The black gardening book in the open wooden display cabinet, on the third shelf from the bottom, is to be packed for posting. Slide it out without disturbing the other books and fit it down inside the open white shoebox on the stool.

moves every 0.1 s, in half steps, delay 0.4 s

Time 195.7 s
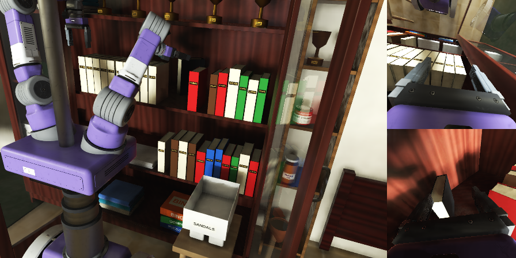C524 R495554615580527554556503417094e468517513 L366548591500600500406500533094e340504522

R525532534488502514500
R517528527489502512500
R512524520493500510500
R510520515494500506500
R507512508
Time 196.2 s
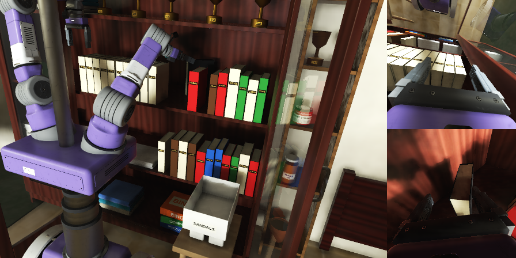C524 R501562630577539551555502417094e468528526 L366548591500600500406500533094e340504522

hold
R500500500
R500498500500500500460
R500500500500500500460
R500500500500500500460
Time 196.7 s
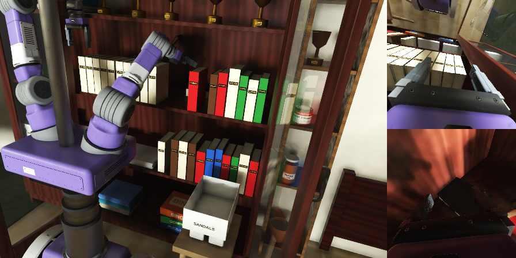C524 R504567635574546548554500416094e467535532 L366548591500600500406500533094e340504522

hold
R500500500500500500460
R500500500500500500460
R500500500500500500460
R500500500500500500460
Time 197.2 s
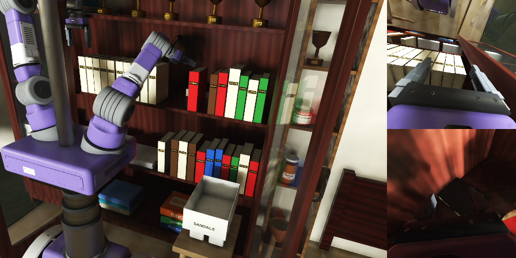C524 R504567635574546548554500416071e467535532 L366548591500600500406500533094e340504522

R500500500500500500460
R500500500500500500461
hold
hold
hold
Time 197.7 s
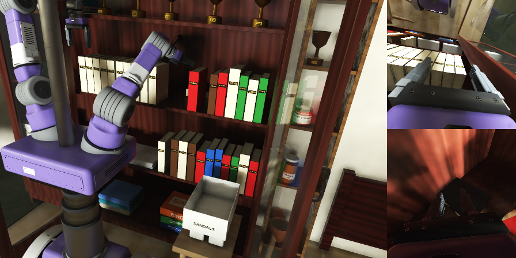C524 R504567635574546548554500416031e467535532 L366548591500600500406500533094e340504522

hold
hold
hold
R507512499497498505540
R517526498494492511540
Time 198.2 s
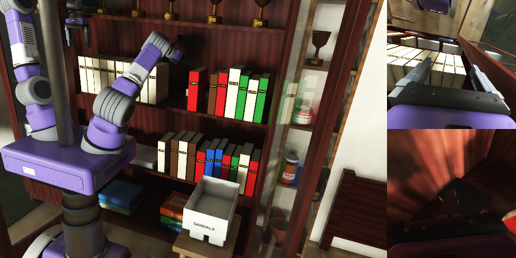C524 R504567635574546548554500416000e467535532 L366548591500600500406500533094e340504522

R529538497491488513540e539508487
R534546496487486516540e543514487
R537550495485484519540e542518489
R536550497484482521540
R538550498482482520527
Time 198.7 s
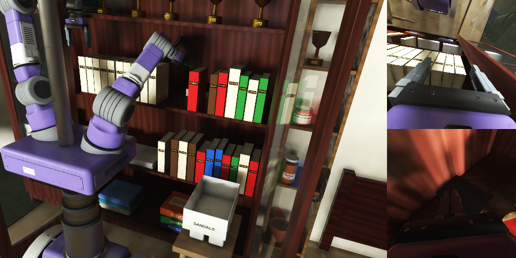C524 R507571634570551550557500418013e469535531 L366548591500600500406500533094e340504522

R539550496483482518500
R536552497483484518500
R534552496483486516500
R524546497487490511500
R516538500492494507500
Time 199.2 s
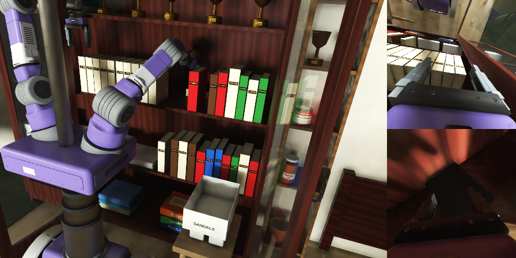C524 R517584633552570550569500428076e480541529 L366548591500600500406500533094e340504522

R507528499496496503500
R503522499
R503514499
hold
R503514499498500504500
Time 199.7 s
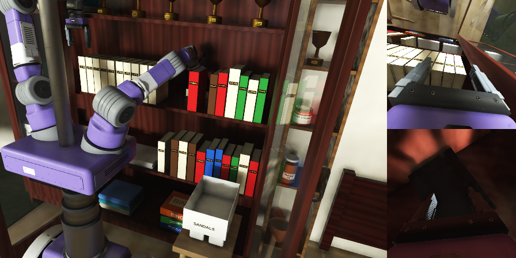C524 R524597632538580546576501435076e483553533 L366548591500600500406500533094e340504522

hold
hold
R492514498497502501500
R480514496496502503500
R464516494495502504500
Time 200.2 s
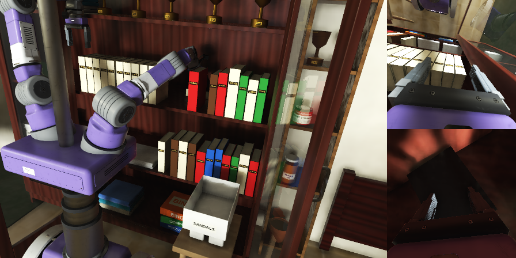C524 R524597632538580546577501436076e484553533 L366548591500600500406500533094e340504522

R454516493494504506500
R451514494494504506500
R451514494494502506500
R454514493494502506500
R455514494494504506500
